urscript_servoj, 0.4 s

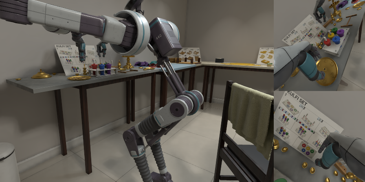R joints 147 55 -109 111 72 -62 58, 777 -208 990, 0 3 -100, 100 9 0, 14, tips 21 34 153, 23 82 154, 8 55 92. L joints 148 68 -106 137 79 -57 38, 565 163 976, 0 0 -100, -80 60 0, 57, tips 21 -19 153, 34 -97 154, 9 -97 155. Torso joints 325. Base. Camera -550 932 1047, 60 -77 -24, -79 -61 0
servoj([2.5637, 0.9549, -1.8968, 1.9419, 1.2640, -1.0747, 1.0114]) # right
rq_move(225) # right
set_thumb([0.021, 0.034, 0.153]) # right
set_index([0.023, 0.082, 0.154]) # right
set_middle([0.008, 0.055, 0.092]) # right
servoj([2.5887, 1.1941, -1.8512, 2.3996, 1.3812, -0.9994, 0.6598]) # left
rq_move(133) # left
set_thumb([0.021, -0.019, 0.153]) # left
set_index([0.034, -0.097, 0.154]) # left
set_middle([0.009, -0.097, 0.155]) # left
set_torso([0.325])
set_base([0.000, 0.000, 0.0000])

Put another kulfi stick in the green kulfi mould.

servoj([2.5363, 0.9850, -1.9058, 1.7649, 1.3038, -1.0310, 0.8409]) # right
servoj([2.5888, 1.1941, -1.8513, 2.3991, 1.3823, -0.9996, 0.6590]) # left
set_thumb([0.021, -0.020, 0.153]) # left
set_index([0.033, -0.098, 0.154]) # left
set_base([0.000, 0.000, 0.0001])
